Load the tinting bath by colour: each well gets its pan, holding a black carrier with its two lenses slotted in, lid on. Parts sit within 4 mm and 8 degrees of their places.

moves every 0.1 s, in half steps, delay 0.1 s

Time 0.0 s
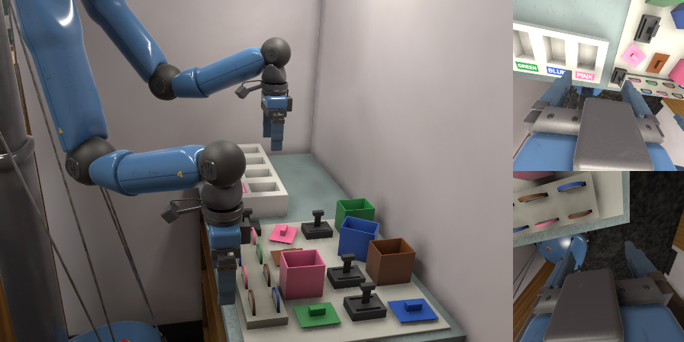C523 R485624415500600500517500401094e418583456 L510598531500600500517500401094e438564555

hold
R496498512 L488502510500500498500
R493496529500500498500 L473508526501500494500
R484496558501500494500 L445522550502500488500
R475498589501500492500 L414532575503500480500
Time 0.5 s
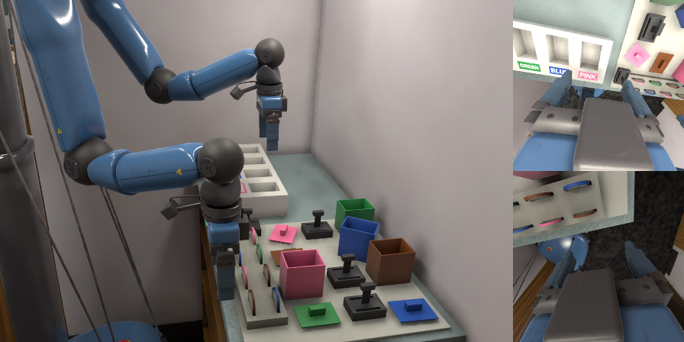C523 R484624420501600500517500401094e416583457 L506600535503600501517500401094e434567556

R470496605502500490500 L392538587504500478500
R470494606502500488500 L384540588504500478500
R471496601502500488500 L385542582503500480500
R475498591504500490500 L386542572505500485500
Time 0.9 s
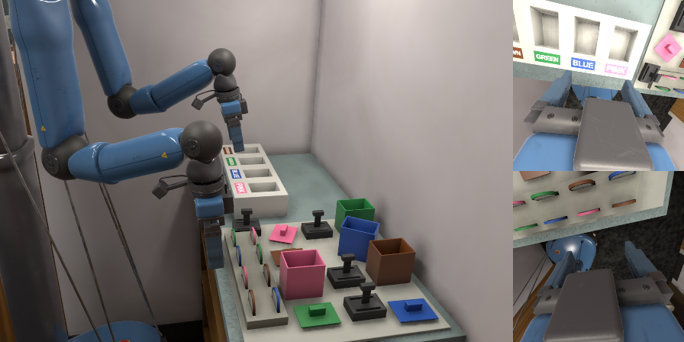C523 R478623442509600501517499401094e402585466 L483609554520598503517499401094e405582567

R478498582504500490500 L388542562504500490500
R482498574504500488500 L389544556501500494500
R481496568504500488500 L390544549
R480496561502498490500 L388544542502500502500
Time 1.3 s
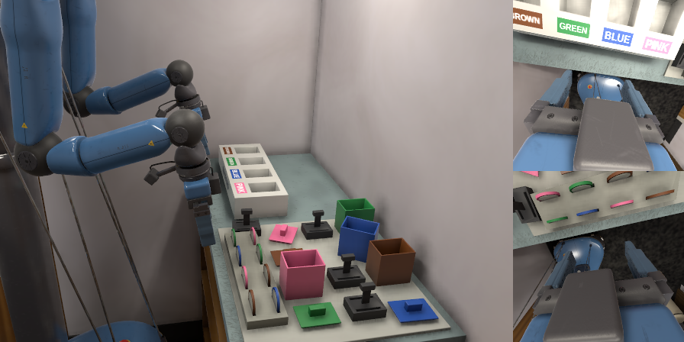C523 R473623460517599503516500401094e387584468 L458618567527596504517499401094e370584574

R481496554502498490500 L387544536501500506500
R482496546504500490500 L388544528498498512500
R484496536504500488500 L390542518497498516500
R487498528504500488500 L389544512497500520500
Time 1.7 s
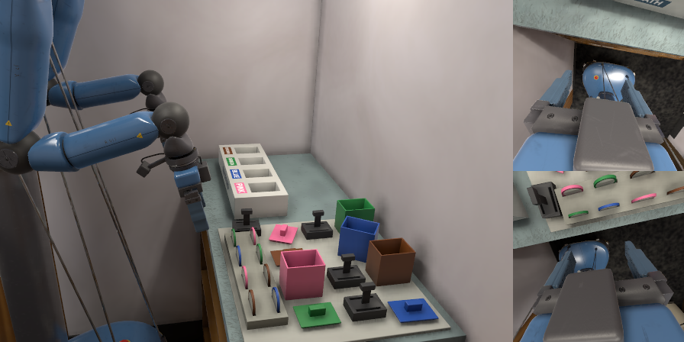C523 R469622471525597504517500401094e378581465 L433628574521598503517499402094e344576572

R488496520504500490500 L392544504496500522500
R489496514502500490500 L397540497498500522500
R492496509501500492500 L416532494499500520500
R493498503501500494500 L444522495498500514500
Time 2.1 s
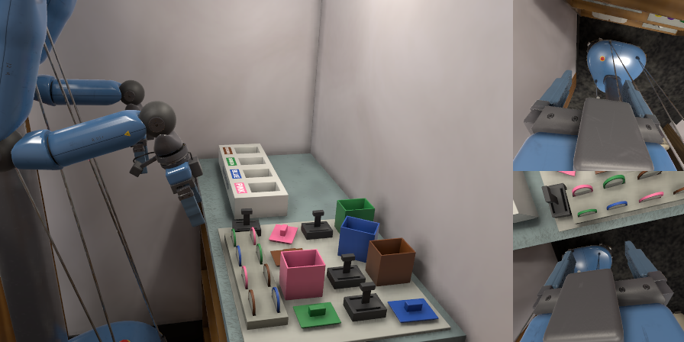C523 R466621476532595505517500401094e370579462 L410637575505600501517500401094e329567567

R498500502 L470512497499500508500
L490504498499500504500
L500500500
hold
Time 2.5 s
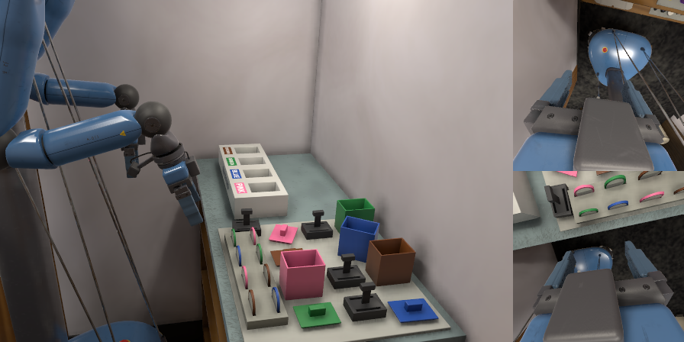C523 R466621476534594506517500401094e368578461 L404639574500600500517500401094e326564567

hold
B502499506
B506498520
B512496537
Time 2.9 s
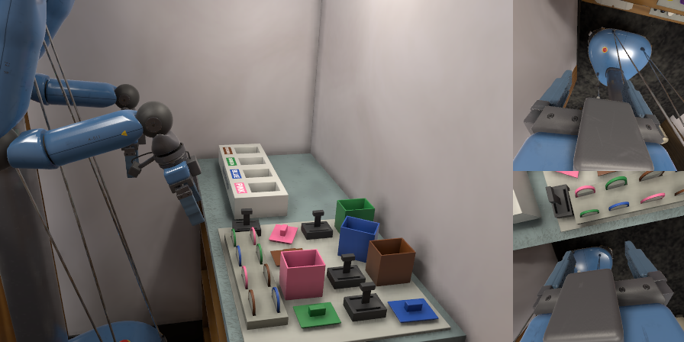C523 R467621477534594506518500402094e368578461 L404639575500600500518500402094e326564566

B518494551
B521493559
R506502500 B520494560
B518495553
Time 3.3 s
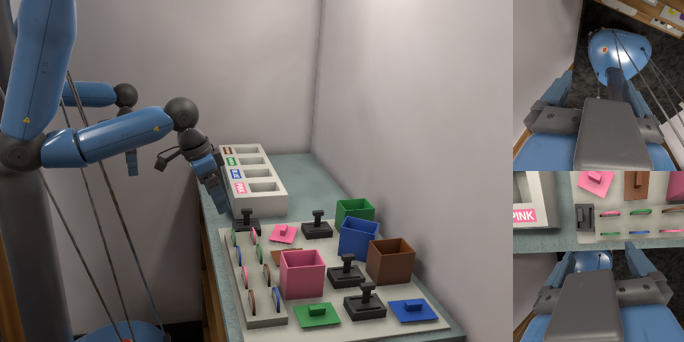C523 R480621491532594511534500406094e384578460 L403639578500600500534500406094e327564558

B513496541
B507497524
hold
hold
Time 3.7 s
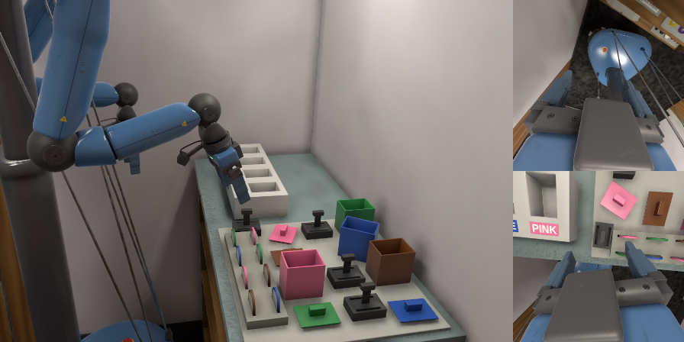C523 R488621503531594515543500410094e397578461 L401639580500600500544500410094e328564551

hold
hold
hold
hold
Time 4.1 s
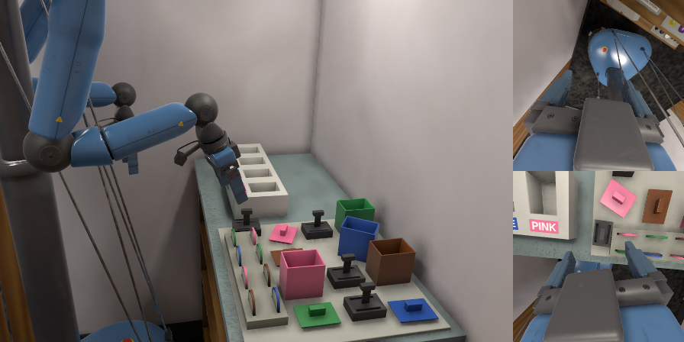C523 R487621502531594515543500410094e397578461 L401639580500600500543500410094e328564551

hold
hold
hold
R518500500500502500486
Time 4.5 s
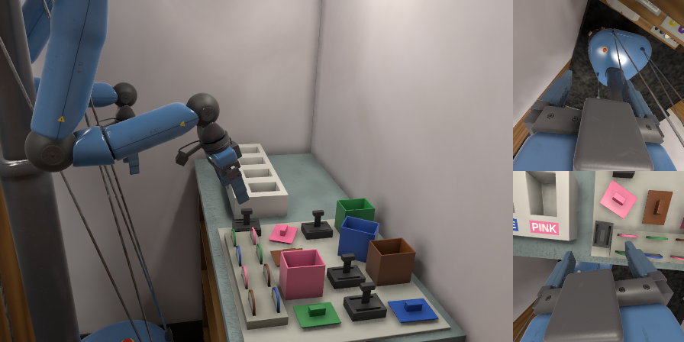C523 R487621502531594515543500410094e397578461 L401639580500600500543500410094e328564551

R545502504500504500500
R581506507500508500500
R611506509500510500500
R629506508500512500500
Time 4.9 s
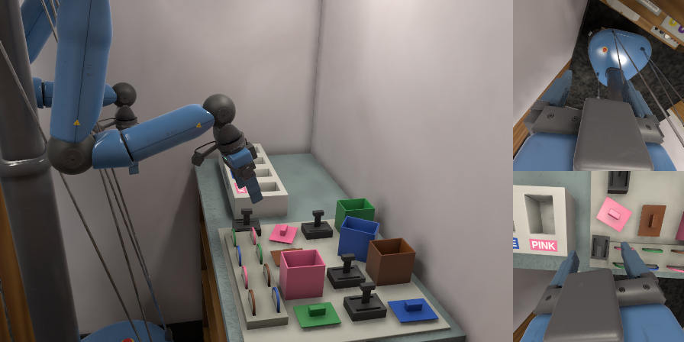C523 R500622503532594514539500408080e405581466 L401639580500600500543500410094e328564551

R633508508500514500500
R635506509500514500500
R633504508500512500500
R633506508498512499500
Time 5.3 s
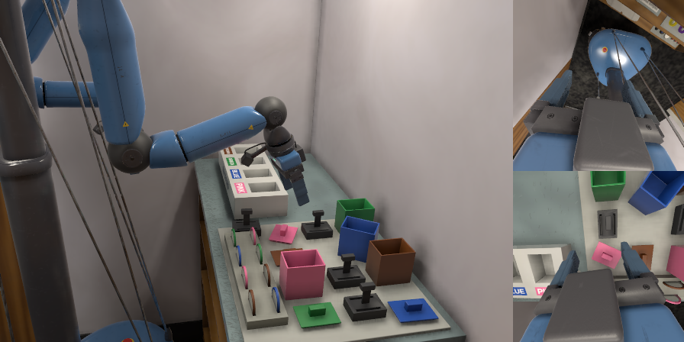C523 R530624505532594511530500405080e432585476 L401639580500600500543500410094e328564551

R633506510499514497500
R624506510501512498500
R607506509500510500500
R573502506500508500500
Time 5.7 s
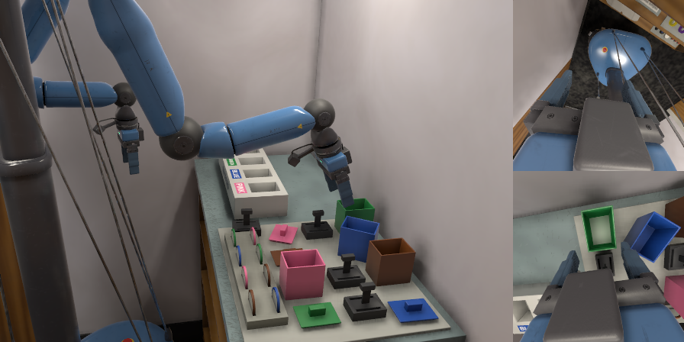C523 R558625507533594507521500402080e458579483 L401639580500600500543500410094e328564551

R539502503
R513506502
R500508500
R498508499
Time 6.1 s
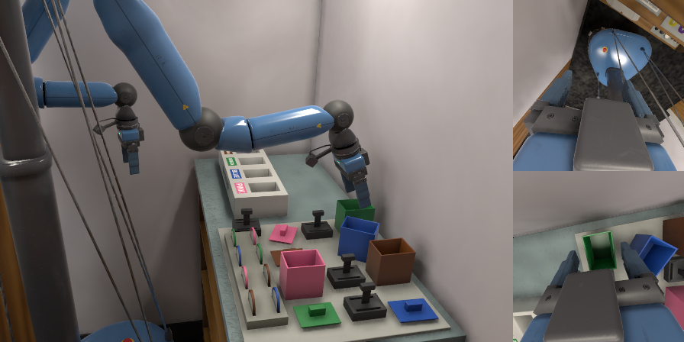C523 R566626507533594506519500402080e469574485 L401639580500600500543500410094e328564551

hold
hold
hold
R496510498
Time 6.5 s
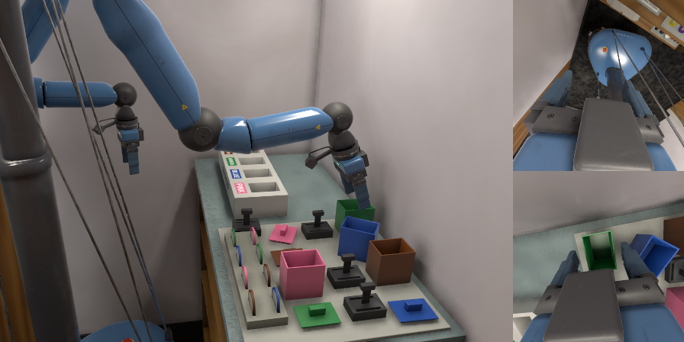C523 R566627507533594507519500402080e468575485 L401639580500600500543500410094e328564551

R495522497
R496526498
R500524500
R500520500
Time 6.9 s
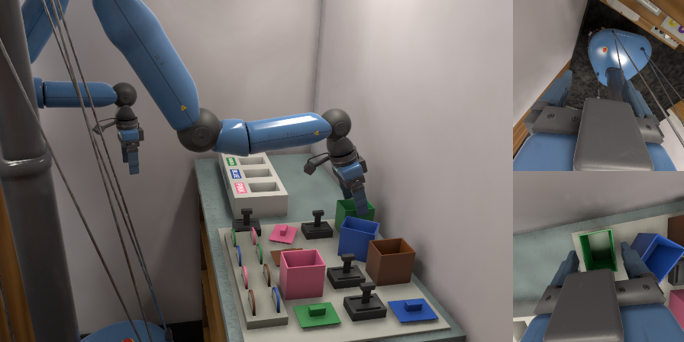C523 R565632507533594506519500402080e468575484 L401639580500600500543500410094e328564551

R502512501501500498460
R500504500501500498460
R500500500500500500460
R500500500500500500460
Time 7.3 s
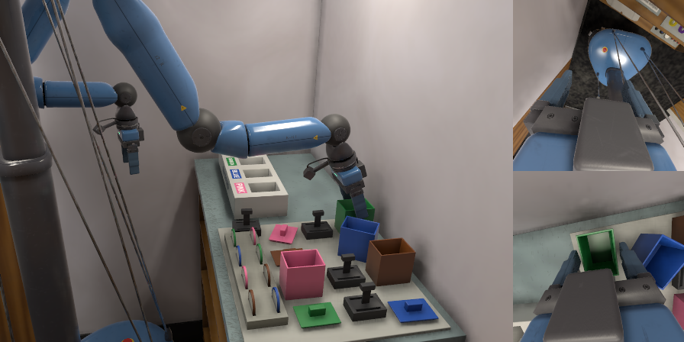C523 R565634507534594507519500402067e467575484 L401639580500600500543500410094e328564551

R500500500498500499460
R499500502500500500490
R500496500500500500490
R500480500500500500490
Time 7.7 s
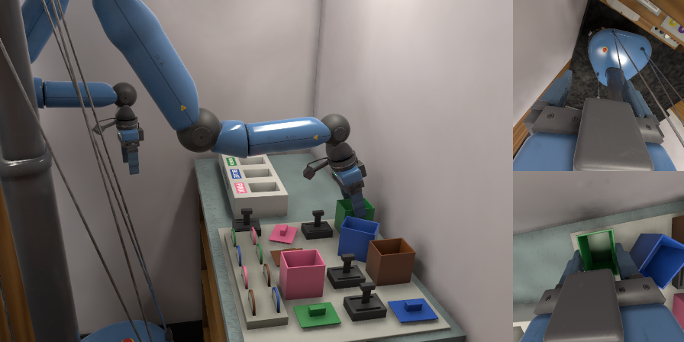C523 R565634507534594507519500402059e468575485 L401639580500600500543500410094e328564551

R497464501
R487464514
R475472530
R456474556
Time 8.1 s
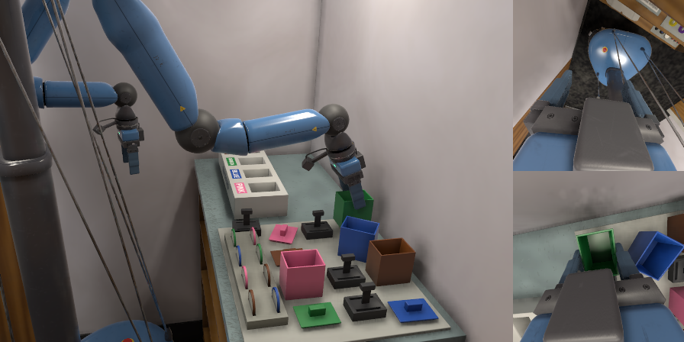C523 R563628509534594507519500402059e467575485 L401639580500600500543500410094e328564551

R438474579
R428472590
R422470594
R422470594
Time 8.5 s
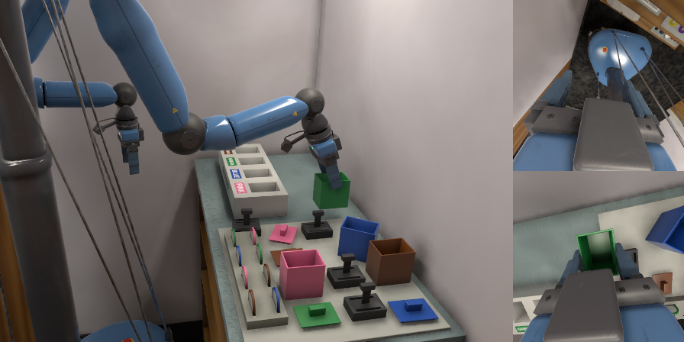C523 R550622526534594506519500402059e459578488 L401639580500600500543500410094e328564551

R424470595
R424472595
R422472594
R422470594501502503500
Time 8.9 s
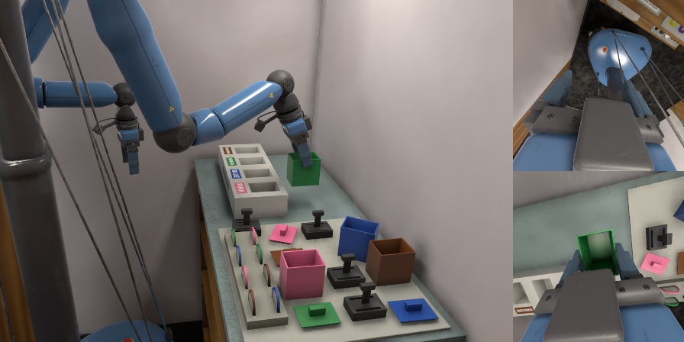C523 R532615547534594506518500402059e453579494 L401639580500600500543500410094e328564551

R424470595
R423470596500500500500
R424474595
R424486595
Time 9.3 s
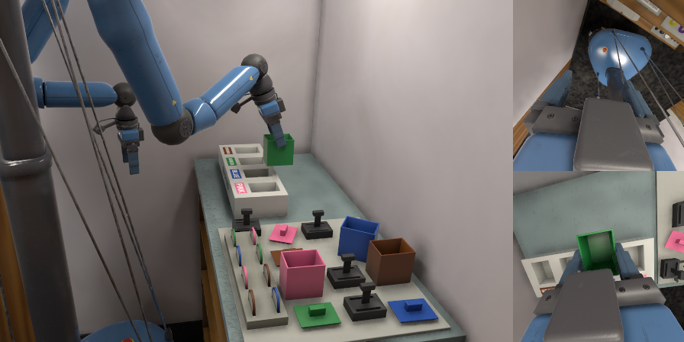C523 R515609568534594506518500402059e450578502 L401639580500600500543500410094e328564551

R426500591
R436520578
R452538559
R473536534
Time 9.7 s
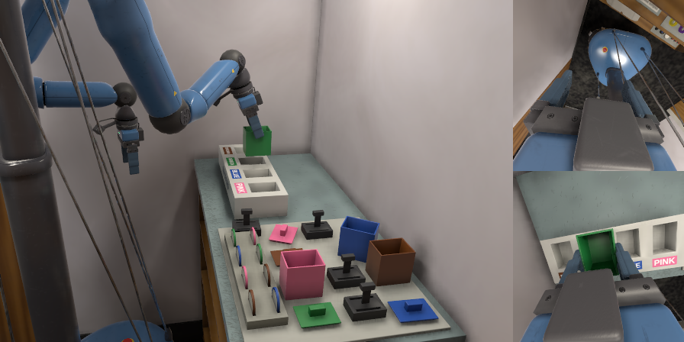C523 R500611587534594505517499402059e447574513 L401639580500600500543500410094e328564551

R490524513502500501500
R499512502
hold
R501500498
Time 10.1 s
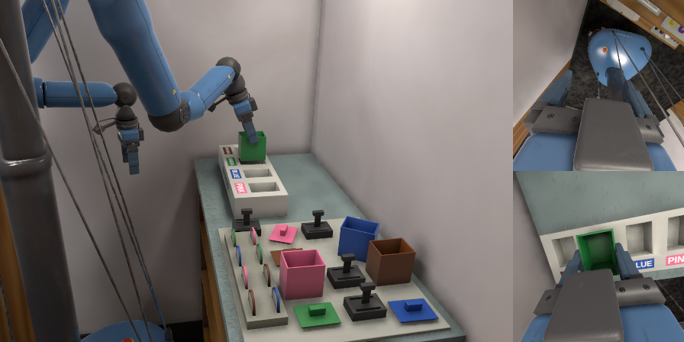C523 R498616590534594506517500402059e446574514 L401639580500600500543500410094e328564551

hold
hold
R500502500
R501506498
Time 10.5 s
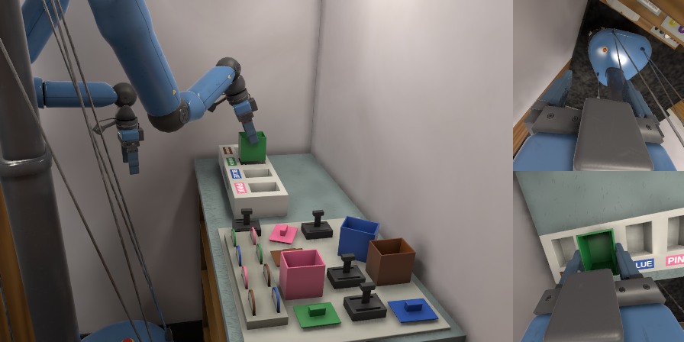C523 R498616590534594506517500402059e446574514 L401639580500600500543500410094e328564551

R501510498
R501510498
R501510498
R498510499
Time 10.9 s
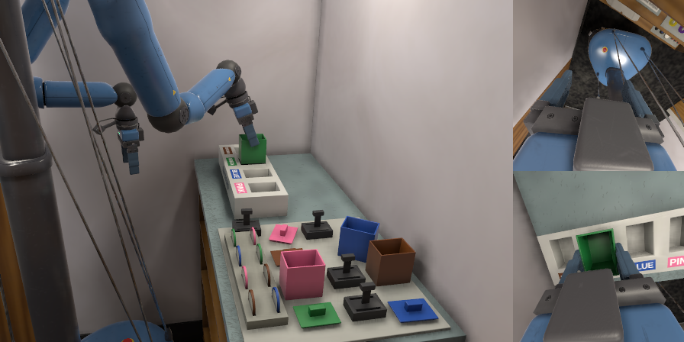C523 R498618590534594506517500402059e445574514 L401639580500600500543500410094e328564551

R498508499
hold
R500500500
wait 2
R500508500
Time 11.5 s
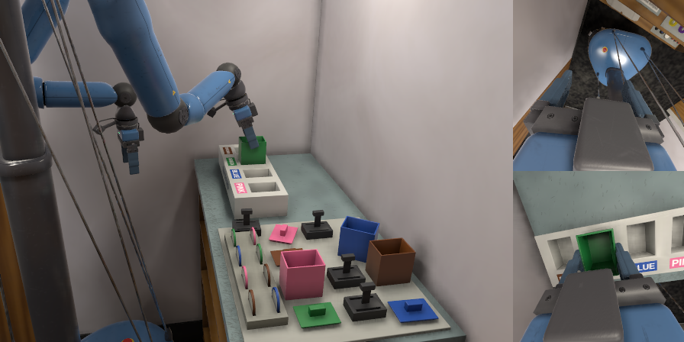C523 R498620590534594506517500402059e445574514 L401639580500600500543500410094e328564551

R500520500
R500530500
R500534500
R498532499
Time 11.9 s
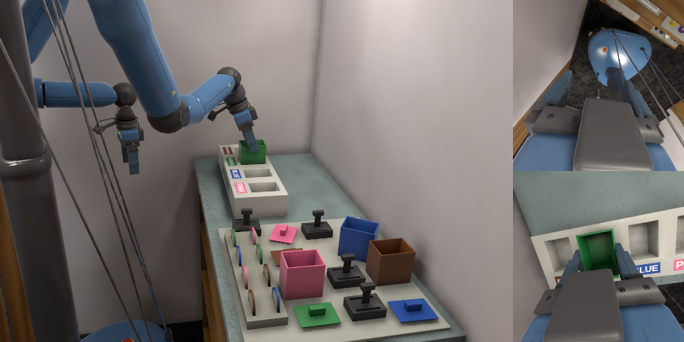C523 R498624590534594506517500402059e445574513 L401639580500600500543500410094e328564551

R498526499
R500518500
R500510500500500500517
hold
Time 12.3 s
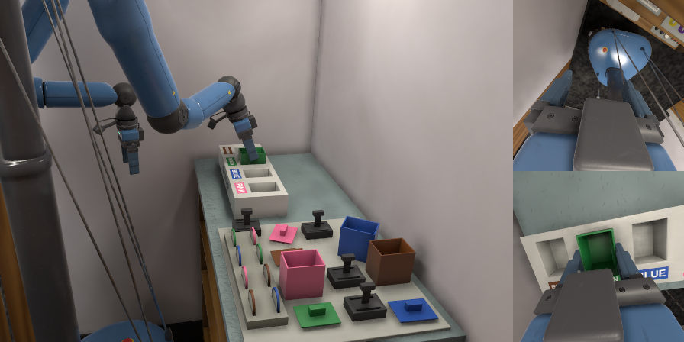C523 R498630590534594506517500402059e445574513 L401639580500600500543500410094e328564551

hold
hold
hold
hold
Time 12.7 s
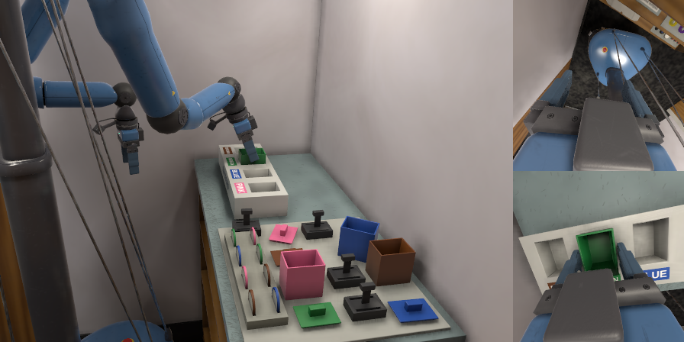C523 R498631590534594506517500402074e445574513 L401639580500600500543500410094e328564551

R500496500
R501478498
R500460500
R500460500
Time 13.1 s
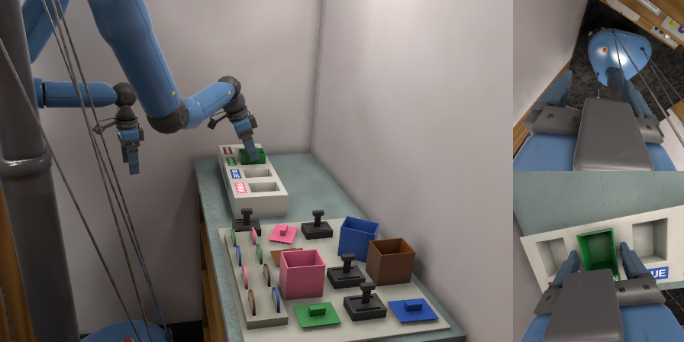C523 R498629590534594506517500402076e445574513 L401639580500600500543500410094e328564551

R499468497500500500504
R502482481
R509496458
R515502423
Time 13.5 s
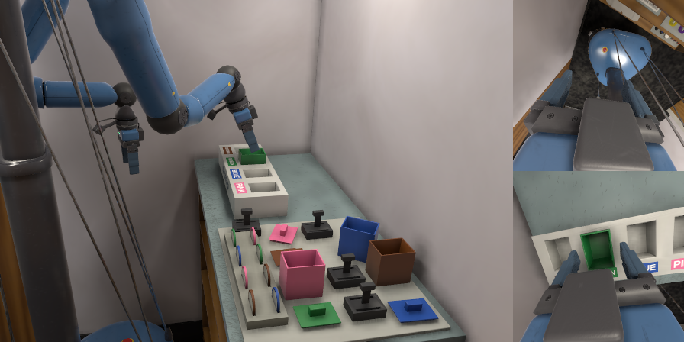C523 R498622588534594506517500402080e445575512 L401639580500600500543500410094e328564551

R520502392
R523504373
R523504367
R524504370498502499500
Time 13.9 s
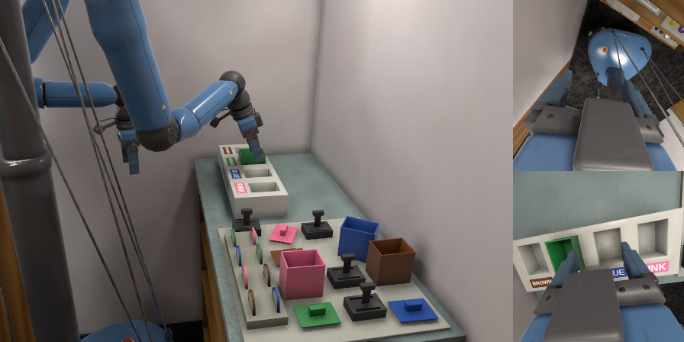C523 R502622566534594507518501402080e441581496 L401639580500600500543500410094e328564551

R524502370
R524502370
R524504370
R525504368
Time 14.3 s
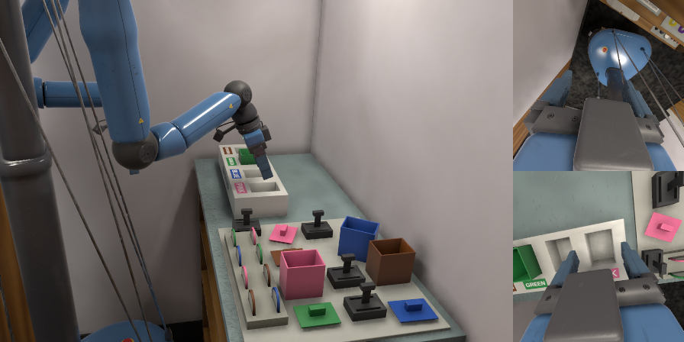C523 R507623537534594506517500401080e432584479 L401639580500600500543500410094e328564551

R526504366
R525504368
R525504368
R527504369
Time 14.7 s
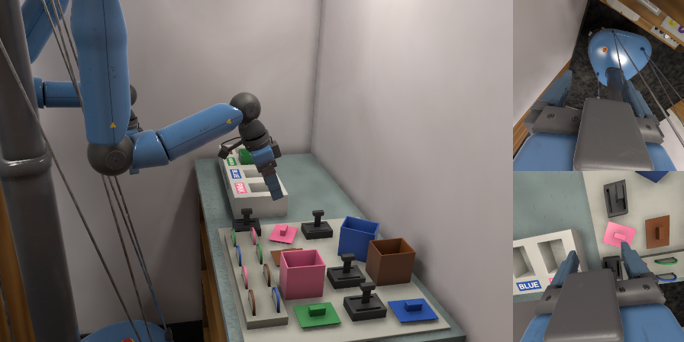C523 R513624508534594506517501401080e421584472 L401639580500600500543500410094e328564551

R527504369
R528504367
R529504365
R526504366
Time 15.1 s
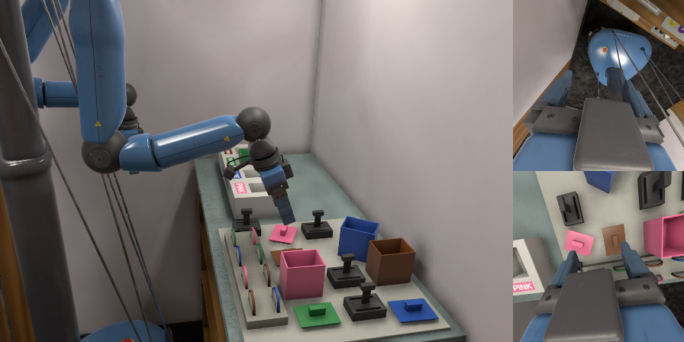C523 R518624479534594506517501401080e420584475 L401639580500600500543500410094e328564551

R526502371
R522502389
R517504413
R511508448
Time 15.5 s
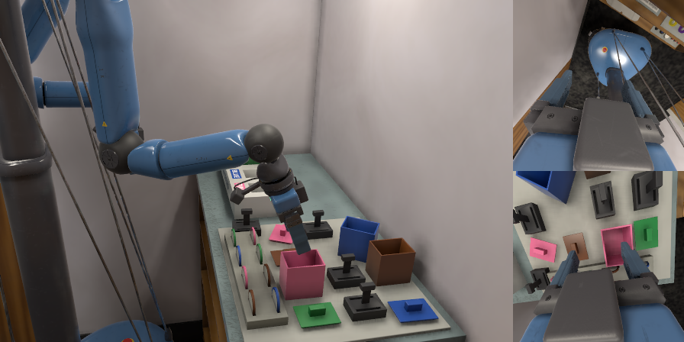C523 R523625452534594506517501401080e429585475 L401639580500600500543500410094e328564551

R508510479
hold
hold
R500500500500502500500
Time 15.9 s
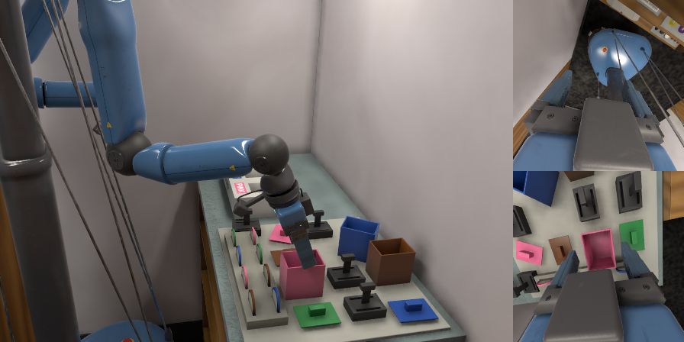C523 R524627445534594506517500401080e432585473 L401639580500600500543500410094e328564551

hold
hold
R502510501
R502522501
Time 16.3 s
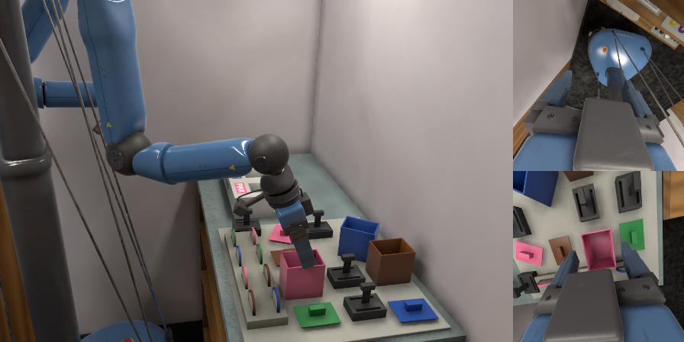C523 R524627445534594506516500401080e432585473 L401639580500600500543500410094e328564551

R502528501
R500526500
R500518500
R500512500500500500460
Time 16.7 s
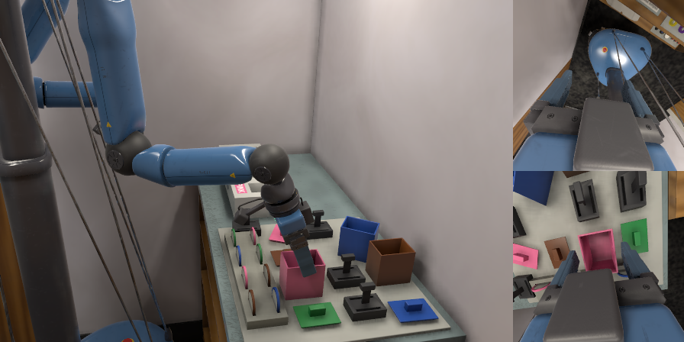C523 R525632445534594506516500401080e432585473 L401639580500600500543500410094e328564551

R500506500500500500460
R500502500500498500460
hold
R500498500500500500460
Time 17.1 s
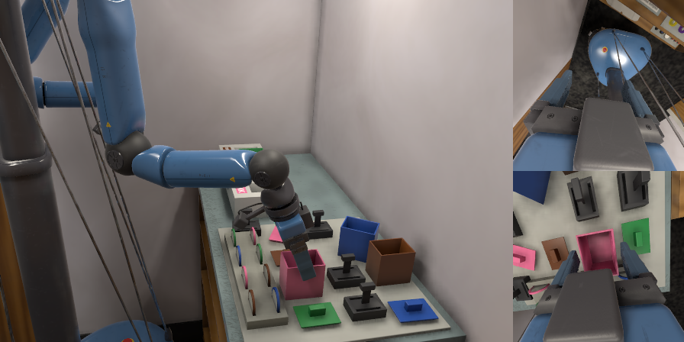C523 R525634445534594506517500401070e432585473 L401639580500600500543500410094e328564551

R500498500500502500460
R500496500500500500490
R499480502500500500490
R498464504500500500490
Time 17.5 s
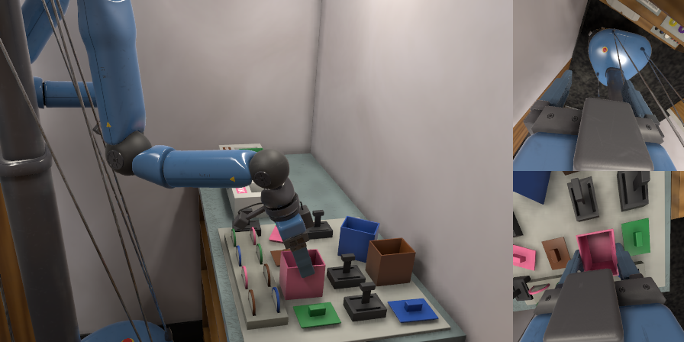C523 R525634445534594506516500401059e432585473 L401639580500600500543500410094e328564551

R496466518
R493474539
R486478571
R481478601
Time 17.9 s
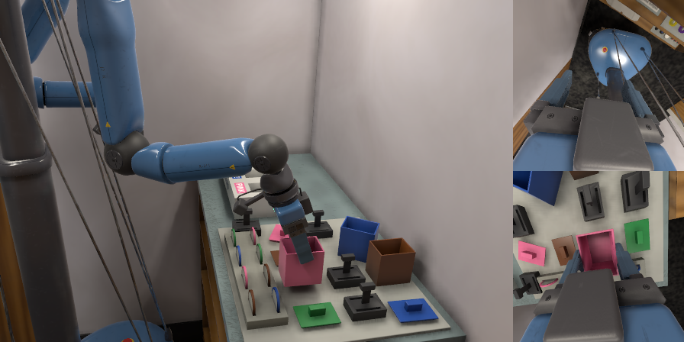C523 R524627449534594506516500401059e430585474 L401639580500600500543500410094e328564551

R476476619
R477476624
R477476624
R477476624
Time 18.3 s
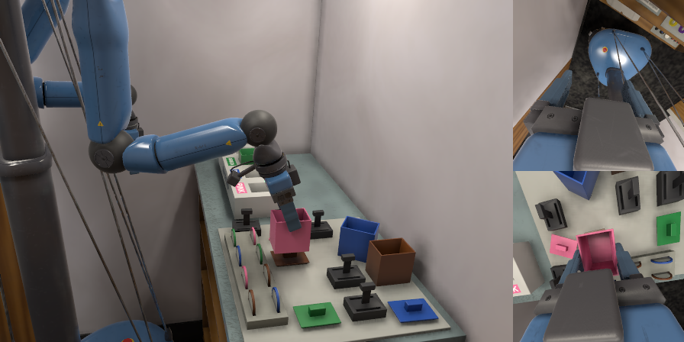C523 R519622474534594505516499401059e421584475 L401639580500600500543500410094e328564551

R477476627
R477476627
R477476627502498501500
R477476627
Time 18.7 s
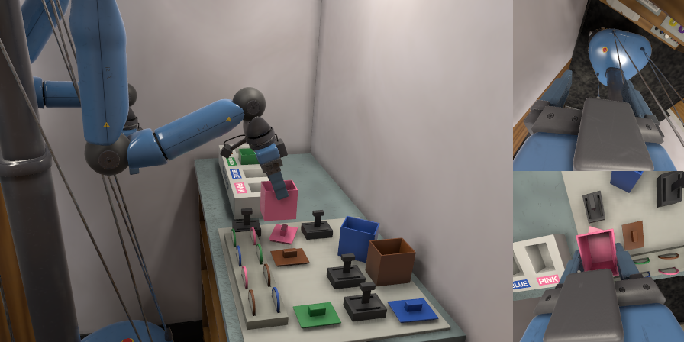C523 R514617501534594505516499401059e422584473 L401639580500600500543500410094e328564551

R477476627
R479480623
R481494606
R486508582
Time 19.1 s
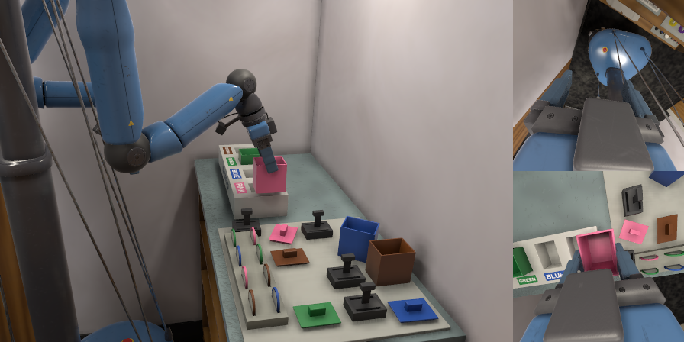C523 R509612529534594505517500401059e431585478 L401639580500600500543500410094e328564551

R491518547
R498520519
R499512502
hold
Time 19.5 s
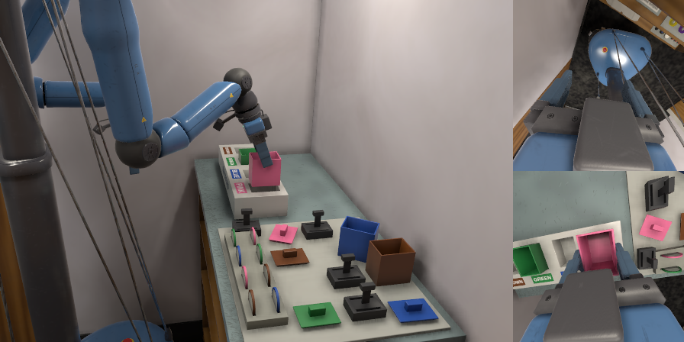C523 R507616541534594506517500401059e434584482 L401639580500600500543500410094e328564551

R500500500
hold
hold
R500502500
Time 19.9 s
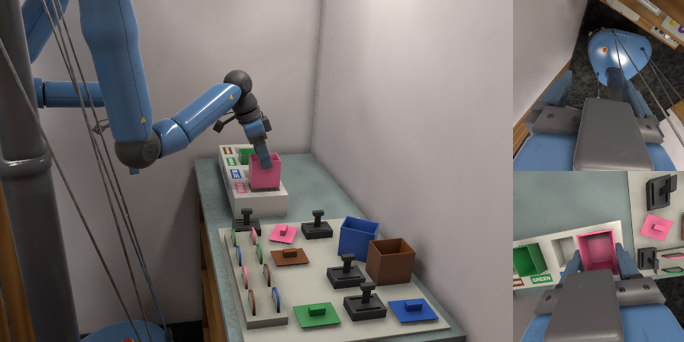C523 R507616540534594506517500401059e434584482 L401639580500600500543500410094e328564551

R501506498498498499500
R499508497
R499510497
R500512500
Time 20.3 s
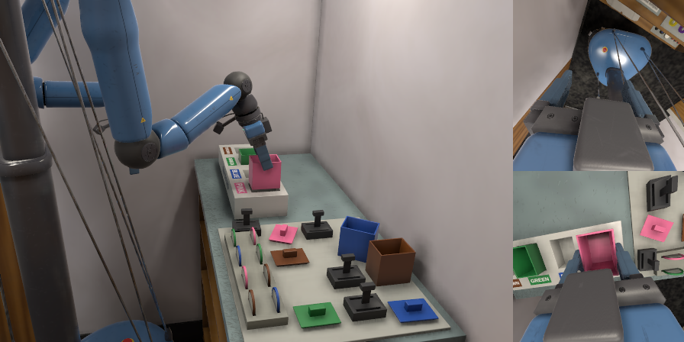C523 R507617540534594505518499402059e434584481 L401639580500600500543500410094e328564551

R500510500
R500508500
hold
hold
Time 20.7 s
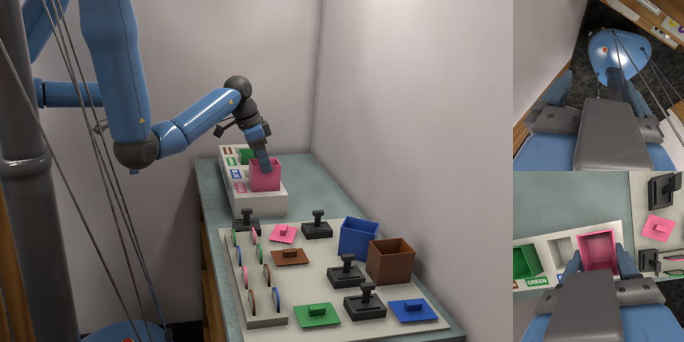C523 R507620540534594505518499402059e434584481 L401639580500600500543500410094e328564551

R500508500
R500520500
R500530500
R500534500
